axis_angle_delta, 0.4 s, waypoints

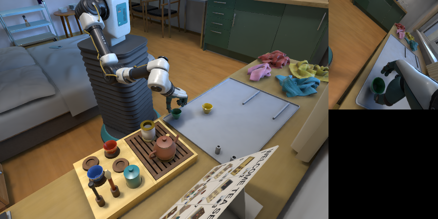R 557 -258 70, 0 0 -100, 36 93 0, 59, tips 15 10 124, 23 84 126, 6 84 125, -10 40 66, -21 39 59. Base. Camera 868 -886 631, -40 66 -63, 87 49 -4

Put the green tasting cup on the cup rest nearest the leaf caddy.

position: 0.5 -0.2 -3.0; rotation: -0.97 -0.24 -0.06 0.4; gripper: 5.9; thumb: 0.0 0.0 0.0; middle: 0.0 0.0 0.1; ring: 0.0 0.0 0.0; little: 0.0 0.0 0.0
